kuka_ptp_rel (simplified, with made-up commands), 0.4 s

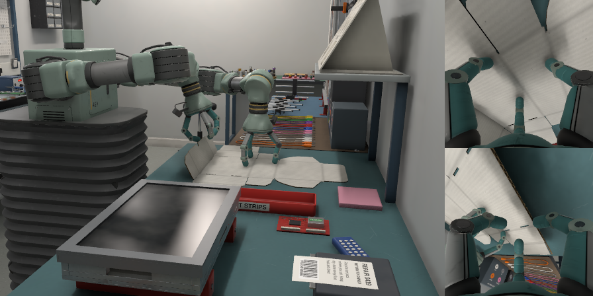R joints 99 6 -94 111 -137 108 132, 440 51 76, 34 0 -94, -47 87 -17, 46, tips 0 -30 133, 29 17 133, -25 15 133. L joints 83 11 -80 64 -138 116 13, 597 58 16, 0 0 -100, 100 0 0, 99, tips 0 57 146, 50 -26 145, -52 -28 145. Torso joints 266. Base. Camera 755 -1368 404, -18 95 -24, 98 19 1

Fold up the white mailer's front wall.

R: PTP_REL {A1 -2.11, A2 0.33, A3 -2.98, A4 -6.89, A5 -4.51, A6 -5.03, A7 -3.46}
R: GRIP(41.1)
R: SET_index({index_x -2.5, index_y -0.8, index_z -1.3})
L: GRIP(96.6)
L: SET_thumb({thumb_x 0.0, thumb_y 1.3, thumb_z 0.2})
L: SET_index({index_x 1.1, index_y -0.6, index_z 0.1})
L: SET_middle({middle_x -2.0, middle_y -0.8, middle_z -0.2})
